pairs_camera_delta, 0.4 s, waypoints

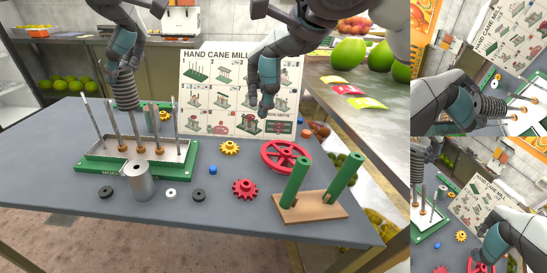R 122 -74 413, 0 81 58, -13 -58 80, 18, tips 22 31 153, 23 85 155, 8 54 93. L -201 -152 424, -46 68 57, -11 59 -80, 45, tips 21 -25 153, 33 -92 155, 9 -89 154. Base. Head 7 36. Camera 397, 0 -81 -59

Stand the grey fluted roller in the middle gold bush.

R: position x=+0 y=+0 z=-1 grip=+1 thumb thumb_x=+0 thumb_y=+0 thumb_z=+0 index index_x=+0 index_y=+0 index_z=+0 middle middle_x=+0 middle_y=+0 middle_z=+0 | L: position x=+2 y=+66 z=+48 rotation rx=+0.1 ry=+0.0 rz=+0.0 grip=-15 thumb thumb_x=+1 thumb_y=-28 thumb_z=-7 index index_x=-2 index_y=+17 index_z=-4 middle middle_x=-1 middle_y=+12 middle_z=-4 | base forward=+0 left=+0 turn_left=+0.0 | head pan=+0.2 tilt=+0.0
